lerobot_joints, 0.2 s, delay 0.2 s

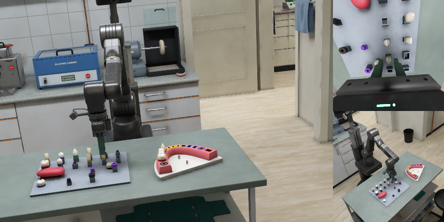R joints 2 39 68 0 73 86, 617 -88 949, 0 0 -100, -100 -3 0, 31. Torso joints 377. Base. Camera 2191 44 1567, -95 7 -30, 10 99 -8
{"j1.pos": 2.3, "j2.pos": 38.5, "j3.pos": 68.2, "j4.pos": 0.0, "j5.pos": 73.4, "j6.pos": 86.1, "grip.pos": 28, "t1.pos": 376.8, "forward.pos": 0.0, "left.pos": 0.0, "turn_left.pos": 0.0}

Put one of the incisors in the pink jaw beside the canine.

{"j1.pos": 2.4, "j2.pos": 40.0, "j3.pos": 70.1, "j4.pos": 0.0, "j5.pos": 70.1, "j6.pos": 86.0, "grip.pos": 28, "t1.pos": 376.9, "forward.pos": 0.2, "left.pos": 0.0, "turn_left.pos": 0.0}
